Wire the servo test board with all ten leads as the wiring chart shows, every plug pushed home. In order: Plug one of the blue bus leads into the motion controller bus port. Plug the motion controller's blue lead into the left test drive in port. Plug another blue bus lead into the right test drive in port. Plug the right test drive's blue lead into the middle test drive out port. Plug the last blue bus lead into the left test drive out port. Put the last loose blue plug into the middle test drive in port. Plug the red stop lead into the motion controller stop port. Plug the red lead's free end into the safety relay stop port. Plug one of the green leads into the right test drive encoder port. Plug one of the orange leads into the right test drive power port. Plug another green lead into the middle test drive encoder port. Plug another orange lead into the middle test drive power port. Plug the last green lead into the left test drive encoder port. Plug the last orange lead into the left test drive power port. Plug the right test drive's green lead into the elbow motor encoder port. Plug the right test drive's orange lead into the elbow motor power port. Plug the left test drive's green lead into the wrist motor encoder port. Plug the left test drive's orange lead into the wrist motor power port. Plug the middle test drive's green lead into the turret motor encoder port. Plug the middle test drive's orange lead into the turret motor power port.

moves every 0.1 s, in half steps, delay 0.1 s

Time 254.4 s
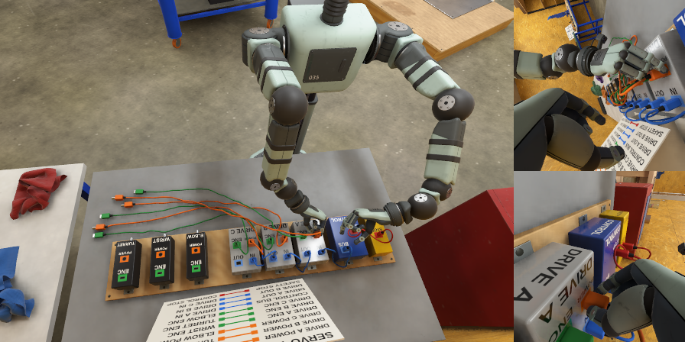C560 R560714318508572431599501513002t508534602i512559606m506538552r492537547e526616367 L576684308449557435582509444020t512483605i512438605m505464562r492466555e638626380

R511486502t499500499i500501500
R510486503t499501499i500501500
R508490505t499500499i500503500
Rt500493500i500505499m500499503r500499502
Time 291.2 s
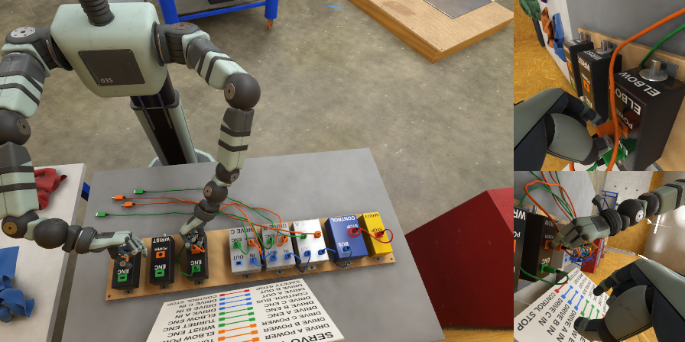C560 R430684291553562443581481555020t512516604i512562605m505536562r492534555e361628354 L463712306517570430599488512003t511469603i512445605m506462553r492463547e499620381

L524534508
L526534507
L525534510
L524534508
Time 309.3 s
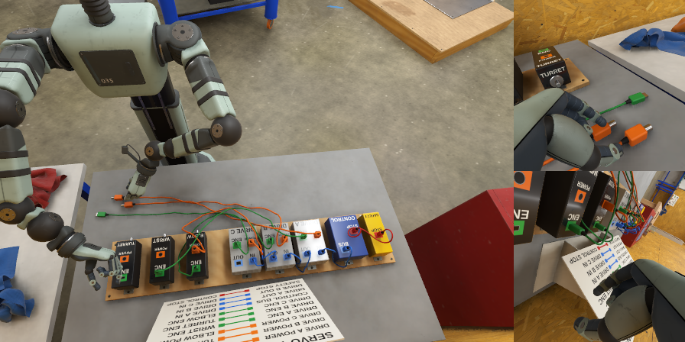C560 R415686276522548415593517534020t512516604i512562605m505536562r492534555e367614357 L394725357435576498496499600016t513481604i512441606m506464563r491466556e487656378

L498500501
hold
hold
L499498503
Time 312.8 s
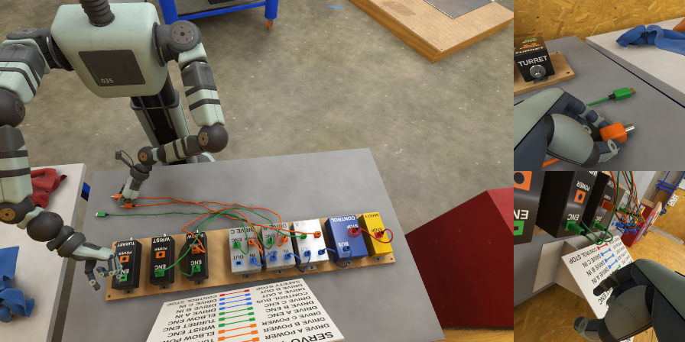C560 R415685276522548415593517534020t512516604i512562605m505536562r492534555e367613357 L385732356433574495493500600006t513475604i514450606m506464558r491466552e477663377

Lt501489497i501512496m500500497r500500498
hold
Lr500499498
hold
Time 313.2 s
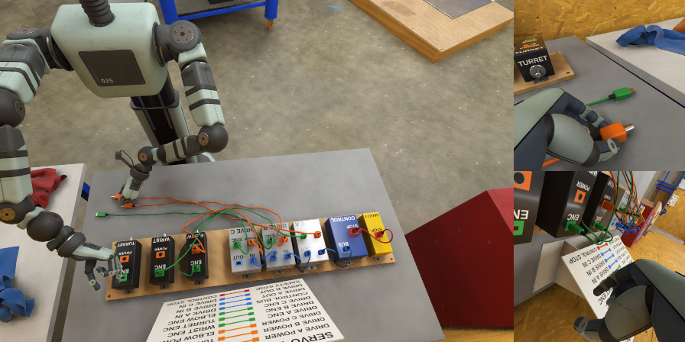C560 R415685276522548415593517534020t512516604i512562605m505536562r492534555e367613357 L385732356433574495493500600006t513475604i513450606m506464555r491466550e477663377

Lm500499499r500499498
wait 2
Lm500499499r500499499
hold
L501500504
hold
L501500502
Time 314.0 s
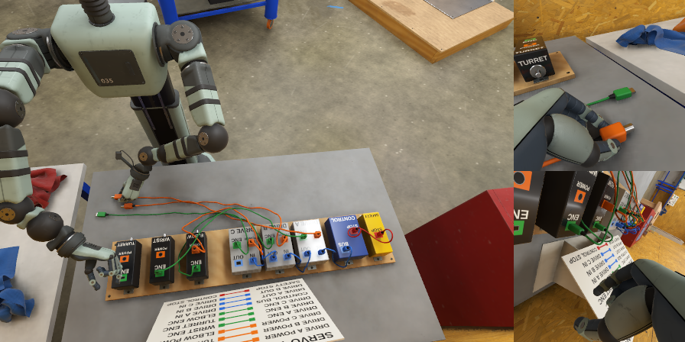C560 R415685276522548415593517534020t512516604i512562605m505536562r492534555e367613357 L385732356433574495493500600007t513475604i513450606m506462553r491464547e477663377

Le504506505
hold
L503490503499502498500
L510466503500506494500
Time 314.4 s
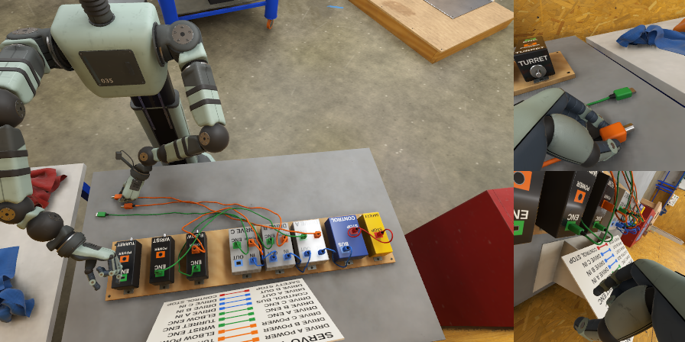C560 R415685276522548415593517534020t512516604i512562605m505536562r492534555e367613357 L385732356433574495493500600007t513475604i513450606m506462553r491464547e477664378

L525442503499514485500
L549432505493528471500t502490497i502511496
L569434506489540459500e557398493
L579438506485544454500t501490497e551392500
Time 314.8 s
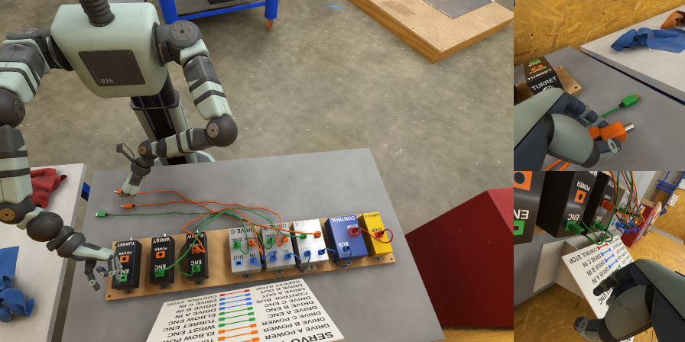C560 R415685276522548415593517534020t512516604i512562605m505536562r492534555e367613357 L393720357446584501508504600007t513475604i513450606m506462553r491464547e484652375

L582442507484546453500i501510497e538388505
L579446506483548451500t500490497e529392508
L576448497481548450500
L569456480478546453500
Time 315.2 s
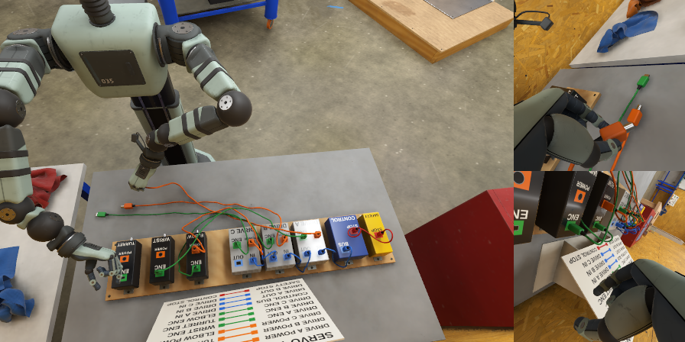C560 R415685276522548415593517534020t512516604i512562605m505536562r492534555e367613357 L411709357479598502543508590007t514475604i513450606m506462553r491464547e494630376

R498498505 L562462461475546456500
R498498511 L554470439469546458500
R498498518 L545476416462548463500
R496498523 L534484399460546468500e512502508
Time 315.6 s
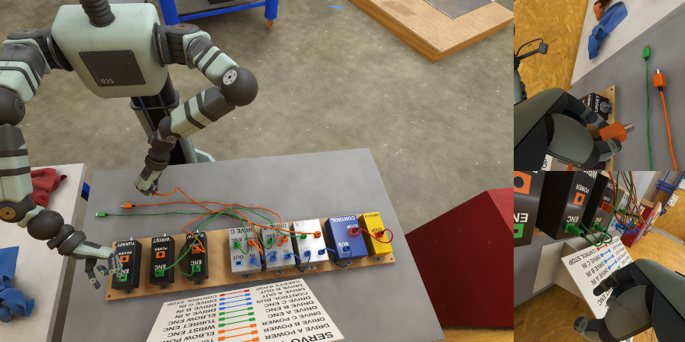C560 R415685278522548415593517534020t512516604i512562605m505536562r492534555e367613357 L425702346508598483573506568007t513475604i513450606m506462553r491464547e497615381

R496498527 L529488386457544472500e507512502
R495498532 L525492381458544473500e497518493
R494498530 L522494384458544475500
R495498526 L520504391459542477500
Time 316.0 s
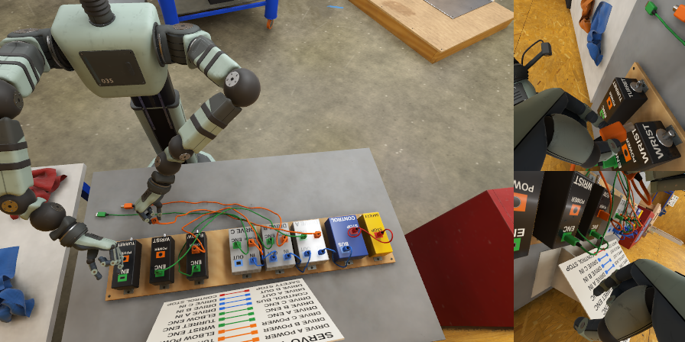C560 R414685283522548415593517534020t512516604i512562605m505536562r492534555e368608358 L432699320516585451592505539007t513475604i513450606m506462553r491464547e499616381

R496498519 L520514407461538481500
L514532441469530486500
L506538476480520493500
L500524496489510498500
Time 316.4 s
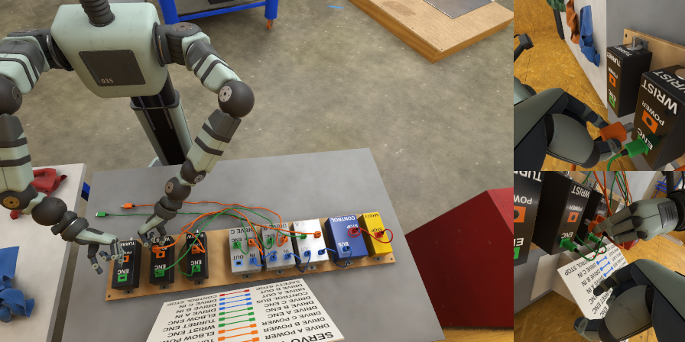C560 R414685286522548415593517534020t512516604i512562605m505536562r492534555e369606359 L435703303511569429599500515007t513475604i513450606m506462553r491464547e495622378

R498498505 L499506503
hold
hold
R498498501
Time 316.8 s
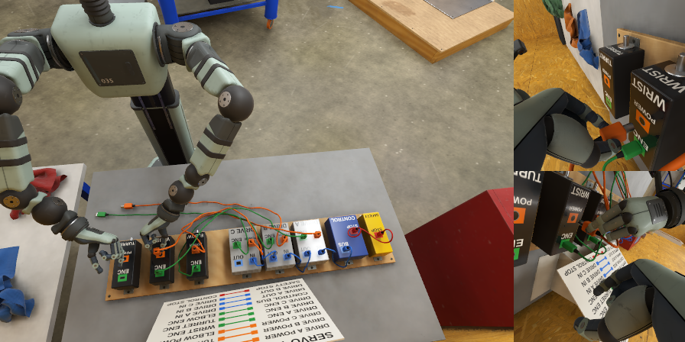C560 R414685286522548415593517534020t512516604i512562605m505536562r492534555e369606359 L435705302509567426599500512007t513475604i513450606m506462553r491464547e495626377

hold
L498500501
hold
hold
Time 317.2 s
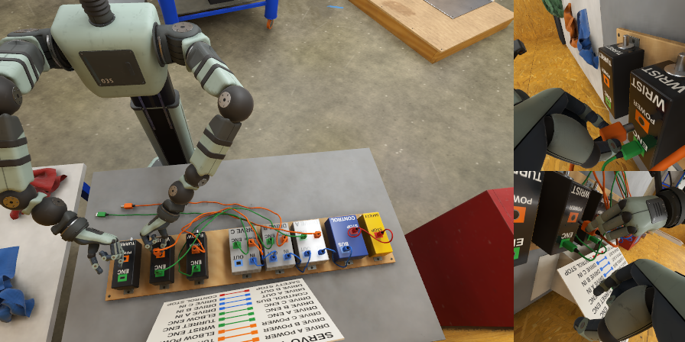C560 R414685286522548415593517534020t512516604i512562605m505536562r492534555e369606359 L435705302509567426599500512007t513475604i513450606m506462553r491464547e495626377

L497508503
L495516504497500499500
hold
L497502503
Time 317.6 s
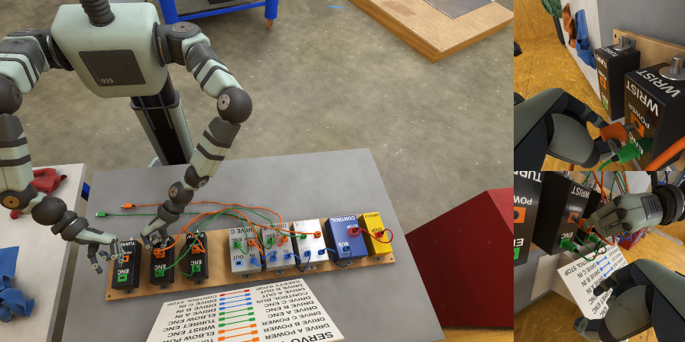C560 R414685286522548415593517534020t512516604i512562605m505536562r492534555e369606359 L434708302509566425599500512007t513475604i513450606m506462553r491464547e494627377

hold
hold
hold
L501498502t499489497i502512496
Lt499488497i502513495
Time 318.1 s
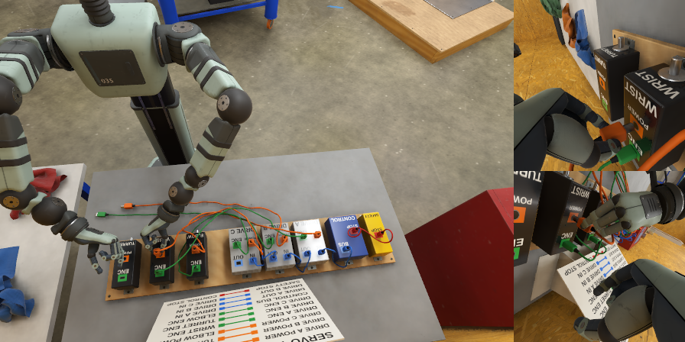C560 R414685286522548415593517534020t512516604i512562605m505536562r492534555e369606359 L434708302509566425599500512007t513475604i513450606m506462553r491464547e494628377

L501502502t500488497
L501508502
L499512503t501487496
L499510503
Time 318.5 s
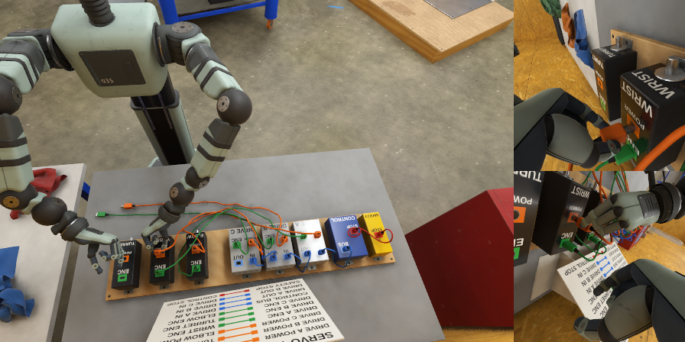C560 R414685286522548415593517534020t512516604i512562605m505536562r492534555e369606359 L435709302509566425599500512007t512476604i513450605m506462553r491464547e494628377

L499506503500500500500
hold
Lt504488497
hold
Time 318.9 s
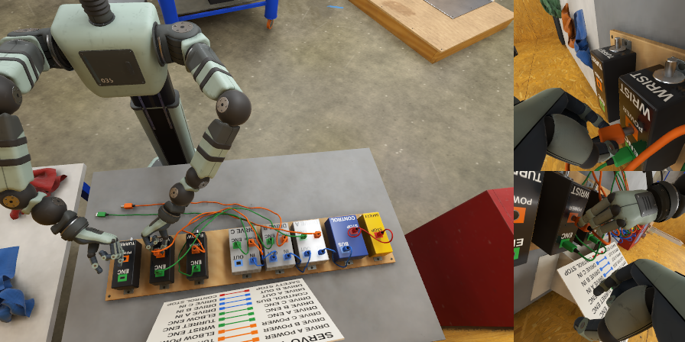C560 R414685286522548415593517534020t512516604i512562605m505536562r492534555e369606359 L434710302509566425599500512006t510475604i513450605m506462553r491464547e493629376

hold
L501496502t505490497i502511496
L498488501t505490498e505500502
L489488498t504491498i501510497e497502499
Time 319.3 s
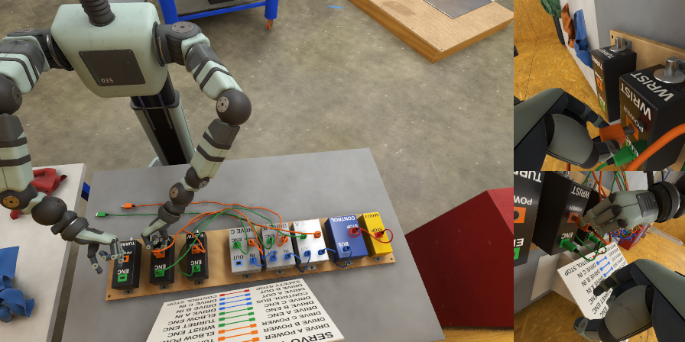C560 R414685286522548415593517534020t512516604i512562605m505536562r492534555e369606359 L434709302509566425599500512007t512475604i513450605m506462553r491464547e494629376

L482492498
Lt500491498i501508498
L497494503
L508494505
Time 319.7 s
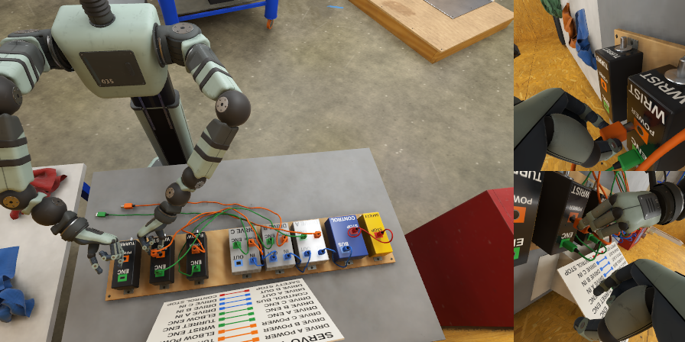C560 R414685286522548415593517534020t512516604i512562605m505536562r492534555e369606360 L432708302509566425599500512007t514476604i513450606m506462553r491464547e493629376

L517494506
hold
L503496503
hold
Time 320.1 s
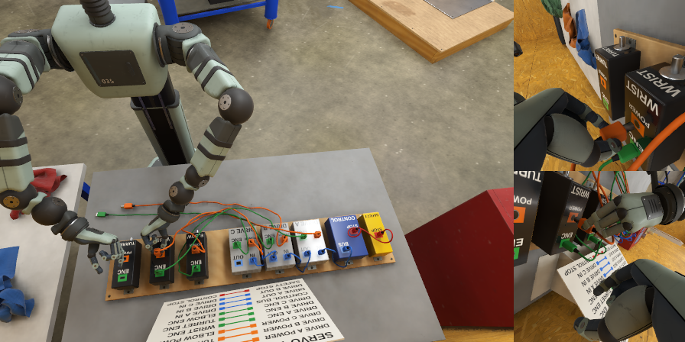C560 R414685286522548415593517534020t512516604i512562605m505536562r492534555e369606360 L435707302509566425599500512007t514475604i513449606m506462553r491464547e495628377

hold
L498502501499500496500i502510496
L498506501498500494500t500490497
hold
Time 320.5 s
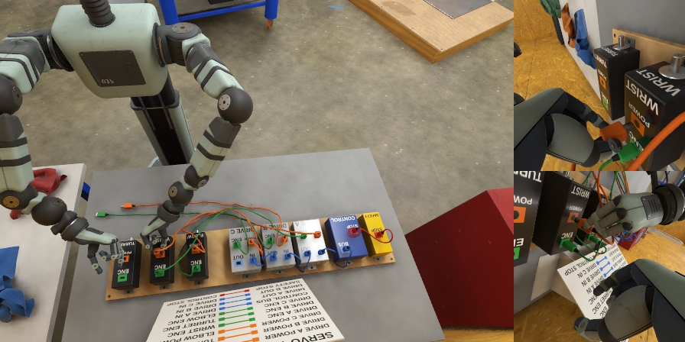C560 R414685286522548415593517534020t512516604i512562605m505536562r492534555e369606360 L434707302510565425599499512007t514476605i513450605m506462553r491464547e494628377

L497500503499500498500
hold
hold
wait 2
Lt500488496i502512496
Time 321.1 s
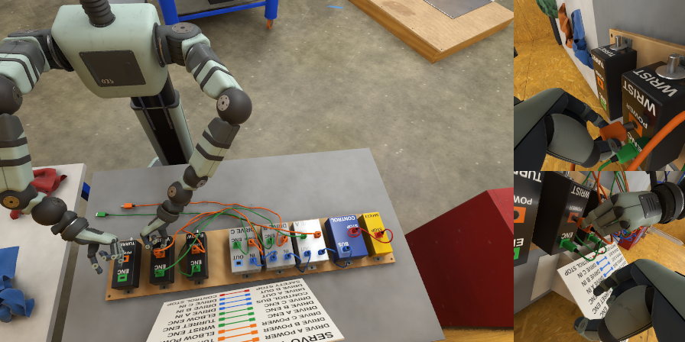C560 R414685286522548415593517534020t512516604i512562605m505536562r492534555e369606360 L434708302511565425599498512007t514475604i513450605m506462553r491464547e494628377

L501500502498500501500i502513496
L501502502
L499506503
L499510503
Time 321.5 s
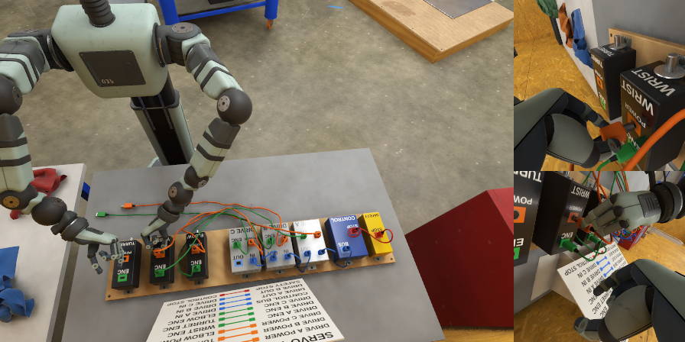C560 R414685286522548415593517534020t512516604i512562605m505536562r492534555e369606360 L435708302511564424599498512007t513475604i514450606m506462553r491464547e494628377

L499510503
L499506503
hold
hold
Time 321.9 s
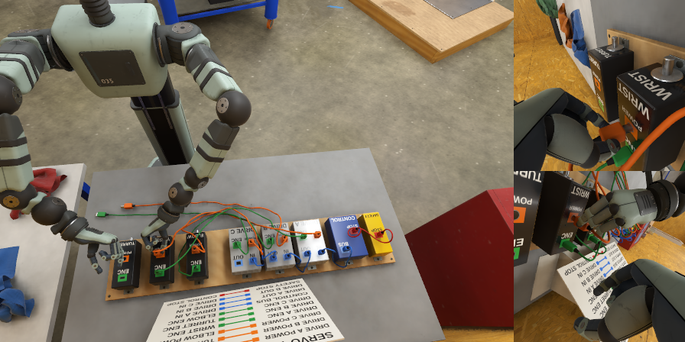C560 R413685286522548415593517534020t512516604i512562605m505536562r492534555e369606360 L434710302510564424599498512007t512475604i514449606m506462553r491464547e493630376

L505508502t502484495i502517493
L510516503t504473489i505528486m500501501r500500501
L513520506t506465482i508535478
L516522507
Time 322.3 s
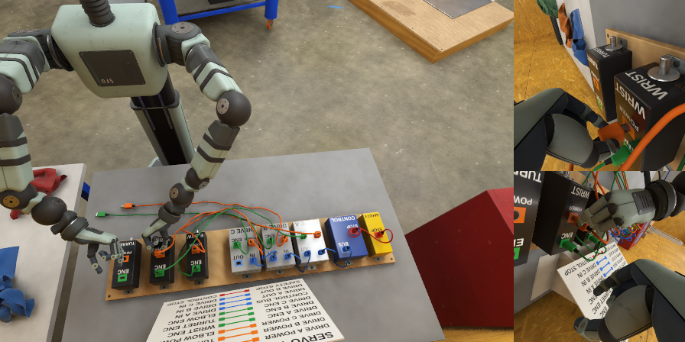C560 R413685286522548415593517534020t512516604i512562605m505536562r492534555e369606359 L435711302510564424599499512005t512474604i513450606m506462553r491464547e493630376

L513518506i508536477r500500499
Lm500499499
hold
hold
